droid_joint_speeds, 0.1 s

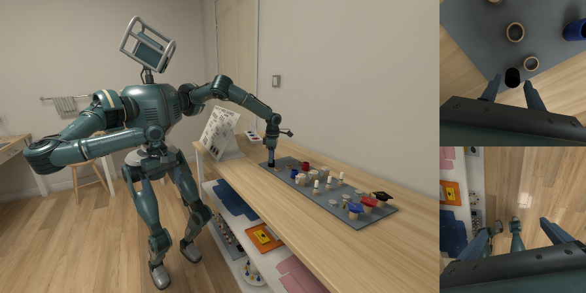R joints 70 48 -75 121 -101 97 -110, 379 -173 108, 0 0 -100, 0 -100 0, 110. L joints 107 -13 130 90 -109 -56 -39, 469 392 57, 0 0 -100, 44 -90 0, 49. Torso joints 359. Base. Camera 986 -440 484, -69 63 -34, 69 73 -5

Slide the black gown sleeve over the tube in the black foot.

[0.02, -0.01, 0.02, 0.00, 0.03, 0.02, 0.01, 0.00, -0.02, 0.04, 0.06, -0.02, -0.01, 0.07, 0.00, 0.56, -0.013, 0.000, 0.000, 0.00]
